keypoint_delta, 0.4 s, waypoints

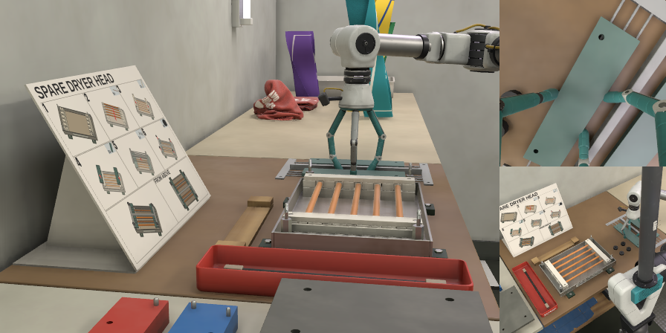R 239 336 1495, 0 100 0, 19 0 98, 68, tips 0 -45 199, 32 20 199, -32 21 199. Camera 325, 0 21 98, 100 0 0

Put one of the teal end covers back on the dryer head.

R500475500503500515497501485t500514499i497489499m504489498
